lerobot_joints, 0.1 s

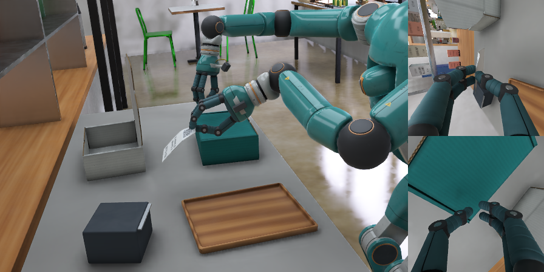R joints 85 72 -53 89 90 -80 -10, 592 -276 130, 19 20 -96, 66 70 27, 10, tips 0 -14 146, 12 13 147, -12 13 147. L joints 77 45 -51 115 11 -83 71, 634 81 179, 90 -6 -43, -43 3 -90, 0, tips 0 6 145, 12 -7 146, -12 -6 147. Torso joints 417. Base. Camera 660 1141 550, -4 -93 -35, -99 7 -8
{"right_j1.pos": 85.3, "right_j2.pos": 71.8, "right_j3.pos": -52.6, "right_j4.pos": 89.4, "right_j5.pos": 90.5, "right_j6.pos": -80.2, "right_j7.pos": -10.0, "right_grip.pos": 8, "right_thumb_x.pos": 0.0, "right_thumb_y.pos": -14.0, "right_thumb_z.pos": 145.6, "right_index_x.pos": 11.5, "right_index_y.pos": 12.8, "right_index_z.pos": 146.6, "right_middle_x.pos": -11.5, "right_middle_y.pos": 12.8, "right_middle_z.pos": 146.5, "left_j1.pos": 77.0, "left_j2.pos": 44.8, "left_j3.pos": -50.9, "left_j4.pos": 115.0, "left_j5.pos": 10.8, "left_j6.pos": -83.0, "left_j7.pos": 70.6, "left_grip.pos": 0, "left_thumb_x.pos": 0.0, "left_thumb_y.pos": 5.6, "left_thumb_z.pos": 144.6, "left_index_x.pos": 11.5, "left_index_y.pos": -7.2, "left_index_z.pos": 146.2, "left_middle_x.pos": -11.5, "left_middle_y.pos": -6.4, "left_middle_z.pos": 146.6, "t1.pos": 417.1, "forward.pos": 0.0, "left.pos": 0.0, "turn_left.pos": 0.0}

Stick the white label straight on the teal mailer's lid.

{"right_j1.pos": 85.4, "right_j2.pos": 71.9, "right_j3.pos": -52.6, "right_j4.pos": 89.5, "right_j5.pos": 90.5, "right_j6.pos": -80.2, "right_j7.pos": -10.0, "right_grip.pos": 8, "right_thumb_x.pos": 0.0, "right_thumb_y.pos": -13.8, "right_thumb_z.pos": 145.0, "right_index_x.pos": 11.5, "right_index_y.pos": 12.9, "right_index_z.pos": 146.6, "right_middle_x.pos": -11.5, "right_middle_y.pos": 13.2, "right_middle_z.pos": 146.6, "left_j1.pos": 80.3, "left_j2.pos": 36.9, "left_j3.pos": -54.1, "left_j4.pos": 113.7, "left_j5.pos": 8.0, "left_j6.pos": -90.4, "left_j7.pos": 72.8, "left_grip.pos": 0, "left_thumb_x.pos": 0.0, "left_thumb_y.pos": -3.9, "left_thumb_z.pos": 140.0, "left_index_x.pos": 11.5, "left_index_y.pos": 1.7, "left_index_z.pos": 142.2, "left_middle_x.pos": -11.5, "left_middle_y.pos": 2.9, "left_middle_z.pos": 142.6, "t1.pos": 416.6, "forward.pos": 0.0, "left.pos": -0.1, "turn_left.pos": 0.0}
